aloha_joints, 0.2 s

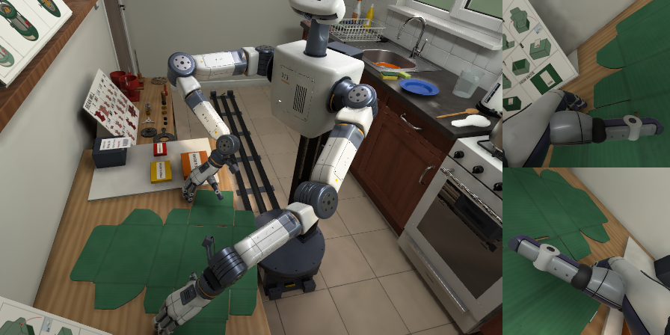R joints 92 17 -126 111 42 -76 127, 491 -57 862, 2 0 -100, 97 -25 2, 69, tips 123 18 42, 21 100 125, 4 104 124, -12 100 122, -29 104 102. L joints 54 18 -21 40 42 -52 -23, 772 282 859, 8 -2 -100, -95 30 -8, 90, tips 101 3 86, 21 -100 125, 4 -103 125, -12 -100 122, -28 -104 102. Torso joints 732. Base. Camera 886 635 1654, -52 -57 -64, -77 64 5
[0.939, 0.307, -0.367, 0.707, 0.738, -0.909, -0.406, 0.93, 0.101, 0.003, 0.086, 0.021, -0.100, 0.125, 0.004, -0.103, 0.125, -0.012, -0.100, 0.122, -0.028, -0.104, 0.102, 1.611, 0.296, -2.197, 1.945, 0.734, -1.326, 2.217, 0.72, 0.123, 0.018, 0.042, 0.021, 0.100, 0.125, 0.004, 0.104, 0.124, -0.012, 0.100, 0.122, -0.029, 0.104, 0.102, 0.732, 0.000, 0.000, 0.000]

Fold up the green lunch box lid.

[0.877, 0.362, -0.357, 0.818, 0.746, -0.971, -0.381, 0.86, 0.109, -0.002, 0.075, 0.021, -0.099, 0.125, 0.004, -0.097, 0.126, -0.013, -0.101, 0.122, -0.028, -0.104, 0.102, 1.598, 0.278, -2.196, 1.958, 0.730, -1.325, 2.222, 0.58, 0.124, 0.019, 0.041, 0.021, 0.099, 0.125, 0.005, 0.097, 0.127, -0.013, 0.101, 0.122, -0.028, 0.104, 0.102, 0.730, 0.000, 0.000, 0.000]
